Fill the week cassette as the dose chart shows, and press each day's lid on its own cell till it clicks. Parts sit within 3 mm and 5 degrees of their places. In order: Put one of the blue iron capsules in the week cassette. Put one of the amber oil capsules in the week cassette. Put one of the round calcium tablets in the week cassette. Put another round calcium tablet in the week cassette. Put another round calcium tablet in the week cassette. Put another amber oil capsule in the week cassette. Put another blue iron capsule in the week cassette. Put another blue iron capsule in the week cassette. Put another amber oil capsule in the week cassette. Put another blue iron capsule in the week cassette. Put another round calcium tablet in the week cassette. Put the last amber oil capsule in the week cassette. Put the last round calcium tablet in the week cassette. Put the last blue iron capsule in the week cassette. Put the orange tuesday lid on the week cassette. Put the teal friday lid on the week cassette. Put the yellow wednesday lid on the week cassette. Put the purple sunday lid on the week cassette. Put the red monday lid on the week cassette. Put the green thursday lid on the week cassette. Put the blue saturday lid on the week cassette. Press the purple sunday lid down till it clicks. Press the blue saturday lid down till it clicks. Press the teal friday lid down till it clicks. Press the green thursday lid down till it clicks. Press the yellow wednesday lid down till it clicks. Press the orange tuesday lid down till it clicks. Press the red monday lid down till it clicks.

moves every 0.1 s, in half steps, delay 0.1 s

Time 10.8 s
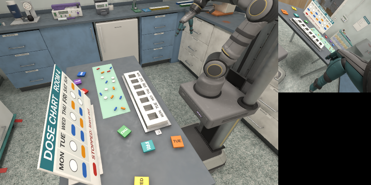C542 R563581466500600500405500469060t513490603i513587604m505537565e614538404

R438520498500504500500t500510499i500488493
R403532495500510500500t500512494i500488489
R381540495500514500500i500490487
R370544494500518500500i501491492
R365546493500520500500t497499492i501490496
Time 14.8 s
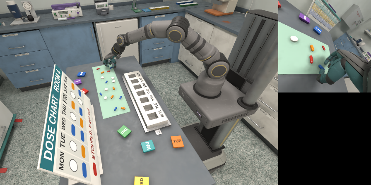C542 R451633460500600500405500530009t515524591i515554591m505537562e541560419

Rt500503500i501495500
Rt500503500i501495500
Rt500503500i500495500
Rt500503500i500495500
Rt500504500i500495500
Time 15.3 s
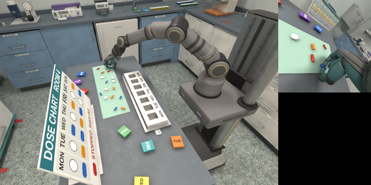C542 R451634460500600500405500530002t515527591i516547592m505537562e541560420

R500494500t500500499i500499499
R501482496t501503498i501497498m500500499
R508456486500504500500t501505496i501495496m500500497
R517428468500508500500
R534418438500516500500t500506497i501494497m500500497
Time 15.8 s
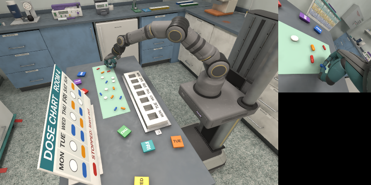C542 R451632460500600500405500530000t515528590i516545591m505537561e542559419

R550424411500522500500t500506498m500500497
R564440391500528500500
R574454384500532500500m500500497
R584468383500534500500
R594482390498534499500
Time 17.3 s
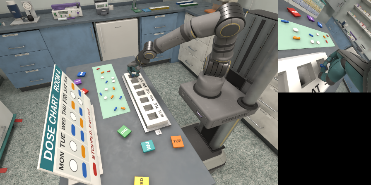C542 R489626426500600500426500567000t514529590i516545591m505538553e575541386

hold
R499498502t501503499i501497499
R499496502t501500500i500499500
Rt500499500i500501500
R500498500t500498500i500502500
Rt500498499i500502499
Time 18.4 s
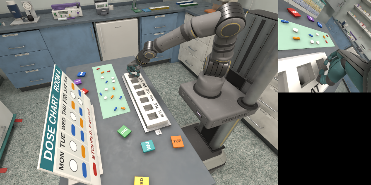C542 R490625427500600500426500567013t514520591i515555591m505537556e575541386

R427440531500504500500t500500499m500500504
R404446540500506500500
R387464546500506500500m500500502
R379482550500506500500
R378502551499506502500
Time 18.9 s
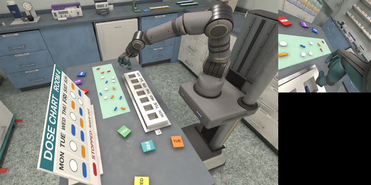C542 R476615432500600500428500569018t514518590i514561591m505536562e566544389

R377516553499506502500
R380530553499506502500
R383536552499506502500
R397540545
R415536538499504502500
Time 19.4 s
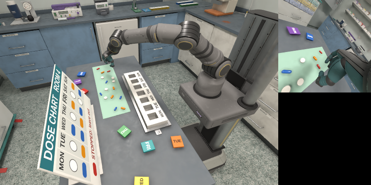C542 R451617442501600500431500572018t514518590i514561591m505536562e543559396

R446532525
R472524512
hold
R497506500502500501500
R500502500
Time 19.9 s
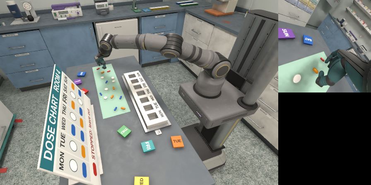C542 R440623447500600499432501574018t514518590i514561591m505536562e534571404

hold
hold
hold
R502522501t501505500i501495500
R502544501
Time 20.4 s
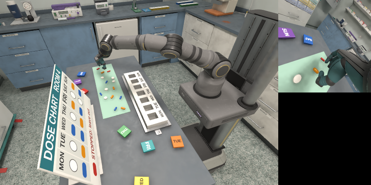C542 R440624447500600500432500574018t514518590i514561591m505536562e534571404

R502556501
R500550500i500495500
R500538500t500501500i500495500
R500524500t500502500
R502514501t500503500i501495500
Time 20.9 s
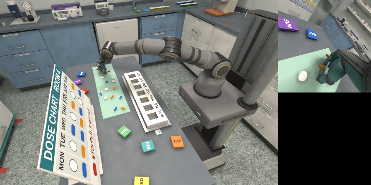C542 R440633447500600500432500574009t515523590i515553591m505536562e533574403

R502506501t500503500i501495500
Rt500503500
Rt500503500i500495500
Rt500503500
R500500500t500499500i499500500
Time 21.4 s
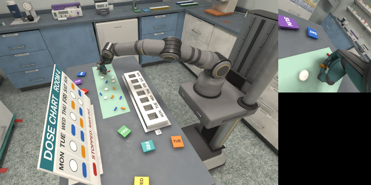C542 R440634447500600500432500574003t515527591i515548592m505536562e533574403

R500494500t500501499i500498499m500500499
R501482498t501504498i501496498m500500497
R510456492t501506497i501495497
R524430483500498500500m500500497
R549416466500496500500t500506498i501494498m500500497
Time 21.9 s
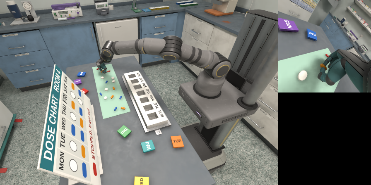C542 R441630447500600500432500574001t515528590i516546591m505536560e533573402

R572416450500494500500
R595430442500494500500m500500497
R609448439500494500500i501494497e602408442
R619470442498494499500e609416449
R626492446500494497500m500500498
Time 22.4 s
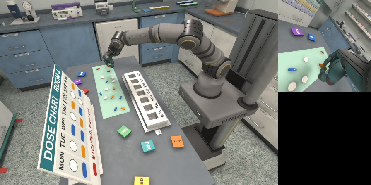C542 R457616437499600500429499571001t514528590i516546592m505537556e547555393

R627516455500494497500
R623538464500494497500
R606550474t501506498m500501499
R584554485500496497500
R553546494
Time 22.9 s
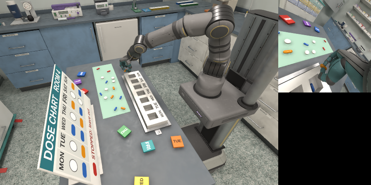C542 R481620429499600500427500568001t514528590i516546592m505537554e568543387

R527534500
R509518501500500500500
hold
R500502500
hold
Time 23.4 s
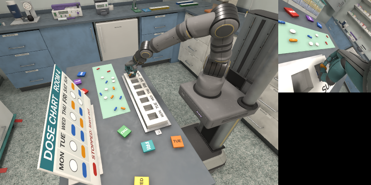C542 R486626428500600500426500567001t514528590i516546592m505537553e571542387

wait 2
Rt501503499i501497498
R497498500t500499500i500499500
Ri500501500
Rt500498500i500502500
Rt500498500i500503500
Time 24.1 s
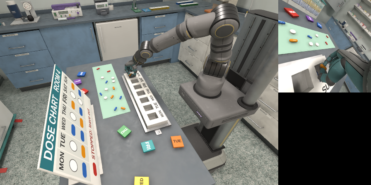C542 R486626428500600500426500567003t514526591i516547592m505537553e571542387

R500498500t500497500i500503500
R500494500t499492501i498510500m500499503
R497484500t499489500i498514499m500499506
R483466503500498500500i498513499m500499506
R463448504500494500500m500500505
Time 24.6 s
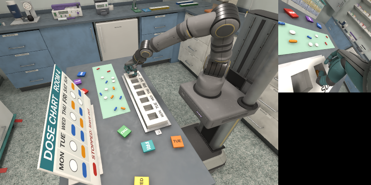C542 R486624428500600500426500567018t513517591i514559592m505536557e572542387

R434446507500488500500m500500504
R410458513500484500500
R394486516500480500500
R391514516500480500500
R404532515500480500500
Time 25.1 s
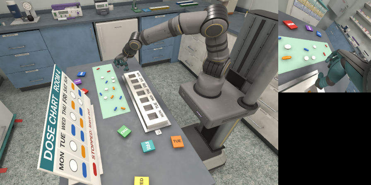C542 R471617430500600500420500560024t513514591i513564591m505536562e565543391

R423540512499484502500
R450534509499490502500
R475528504
hold
hold
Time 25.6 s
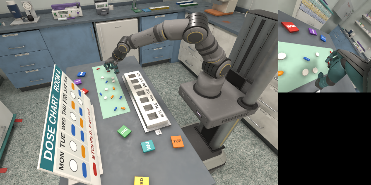C542 R458623432500600500415500553024t513514591i513564591m505536562e552550395

hold
hold
hold
R500522500t501505500i501495500
R499544502
R499556502
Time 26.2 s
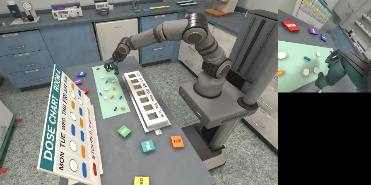C542 R458625432500600500415500553021t514516591i514562591m505536562e551551395

R499552502i500495500
R500538500t500501500i500495500
R500526500t500502500
R500514500t500503500i500495500
Rt500504500i500495501
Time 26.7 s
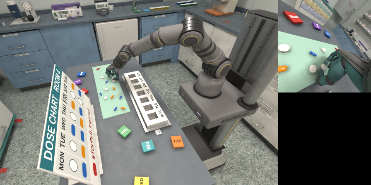C542 R458634432500600500415500553013t514520591i514555591m505536562e548553395

Rt500504500
Rt501504500i501495500
Rt501504500i501495500
Rt500500499i500498499
R501494498t500502498i501497498m500500499
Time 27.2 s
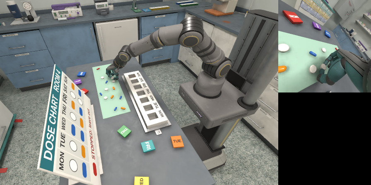C542 R458634432499600500415500553007t515524591i515551592m505536562e548554395

R501484498t500504497i501494497m500500497
R507458493t500505498
R518434485t501506498i501493497m500500497
R540426467t500505498m500500497
R562428450
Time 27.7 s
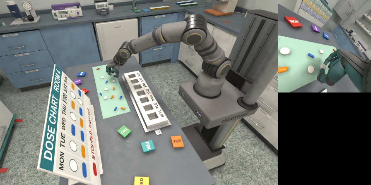C542 R460627431500600500415500553006t515525590i515550591m505536559e551551394

R583444438m500500497
R596460433
R605486442
R607510453m500500498e596468489
R595534469
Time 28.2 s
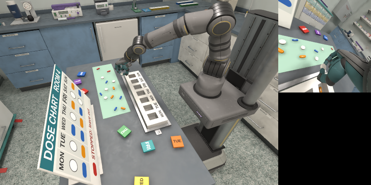C542 R477618419499600500415499553006t515525590i515551591m505536555e569541390

R574544481
R547542492m500501499
R523530499
R507518500
hold
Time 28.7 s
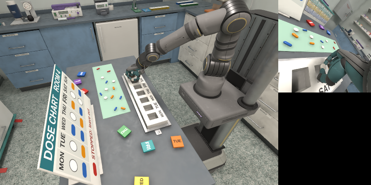C542 R489625416499600500415500553006t515525590i515551591m505537553e579539388

hold
hold
hold
R499498502t500502499i500497499
Rt500499500i500499500
R500498503i500501500
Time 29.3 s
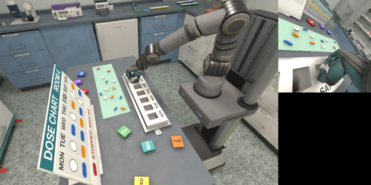C542 R489626416500600500415500553007t515525590i515551592m505537553e579539388

Rt500498500i500501500
Rt500498500i500502499
Rt500497500i500503499
Rt499491500i499510499m500499503
R498498499t499491501i499511500m500499506
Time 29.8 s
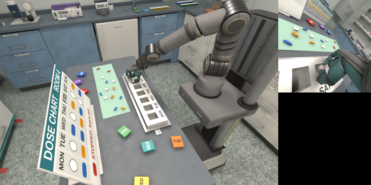C542 R489626416500600500415500553012t515521590i515554591m505537553e579539388

R498494499t499494500i499509500m500499506
R496484502m500500505
R480466508500498500500m500500504
R458450515500494500500
R430444524500488500500
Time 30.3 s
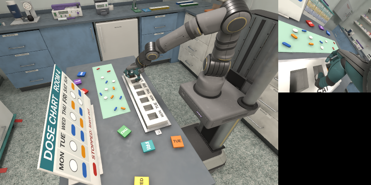C542 R488623416500600500415500553024t513514590i514565591m505536561e579539389

R407448532500482500500
R390464538500476500500
R384480540500474500500
R381500544500472500500
R382516546499472502500
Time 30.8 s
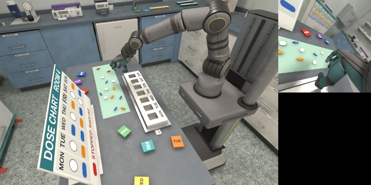C542 R469614422501600501409500541024t513514590i514565591m505536562e567541395

R383528548499472502500
R391536548499474502500
R404538543499478502500
R421536535499484502500
R448530525499490502500
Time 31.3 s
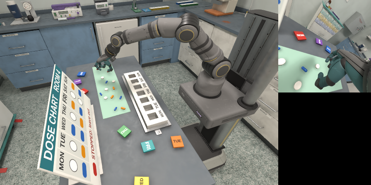C542 R447620431501600500403501524024t513514590i514565591m505536562e547553404

R474524513
hold
R497508500
hold
hold
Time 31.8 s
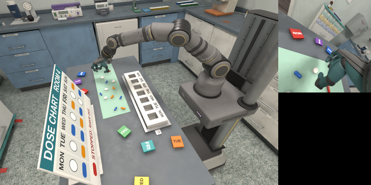C542 R442624433500600500402500521024t513514590i514565591m505536562e541559408

hold
R500522500t500503500i500497500
R501542498t500505500i500495500
R501556498
R501552498i500495500
R502538501i500495500
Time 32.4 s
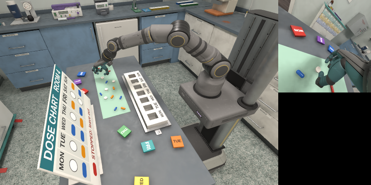C542 R442629433500600500402500521018t513518590i514561591m505536562e540560408

R500524500t501502500i501495500
R500514500t501502500i501495500
Rt501503500i501495500
Rt500503500i500495500
Rt500504500i500496501
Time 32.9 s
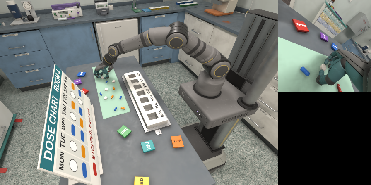C542 R442634433500600500402500521011t514521591i515554591m505536562e539562408

Rt500504500i500496501
R500500500t500499500i500499500
R502494501t500501499i500498499m500501499
R503484500t500504498i501495497m500500498
R512458494500496500500t500506498m500500497
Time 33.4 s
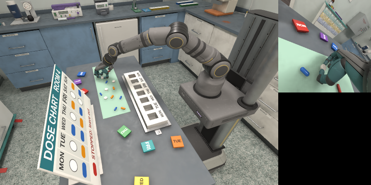C542 R442634433500600500402500521009t514523591i515551592m505536562e539562408

R525434486500490500500m500500497
R550420471500480500500t501506498i501493497m500500497
R570420459500470500500m500500497
R587432449500462500500
R598444444500458500500m500500497
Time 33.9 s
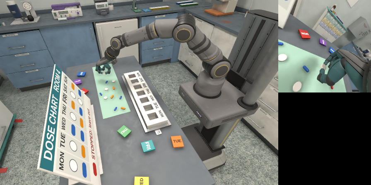C542 R448622430500600500401500513006t515525590i515550591m505536558e547553408

R605460444500456500500
R610474445501454498500
R613490450500454497500m500501498
R617506455500454497500
R617526465498456499500
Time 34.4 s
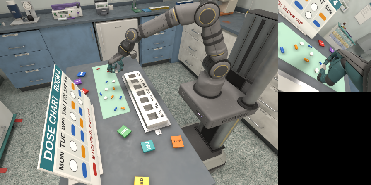C542 R469614419499600501402499483006t515525590i515550592m505537554e566540411

R615542476498458499500
R597552487498464499500
R578552496500472497500
R549544500501482498500
R526532501
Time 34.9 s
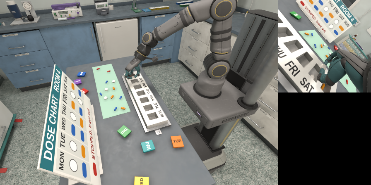C542 R490622414499600500410499457007t515525590i515550592m505537553e578536412

hold
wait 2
R497500500
R497500500
hold
Rt500503499i501496498
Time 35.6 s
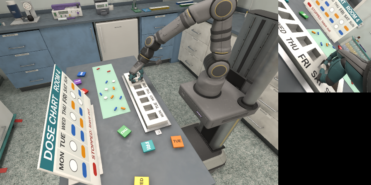C542 R494626414500600500412500453007t515525590i515550592m505537553e578536413

R497498500t500499500i500499500
Ri500501500
Rt500498500i500502500
R497500500t500498500i500502500
Rt500497500i500503500
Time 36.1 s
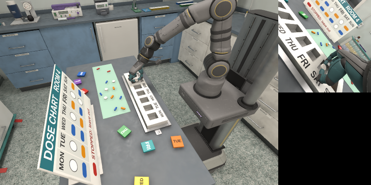C542 R493626414500600500412500453009t515523591i515552592m505537553e578536413

Rt499492501i499510500m500499503
Rt498491500i498511499m500499506
R500496500t499494499m500499506
R500490500t499498499m500500505
R486474502m500500504
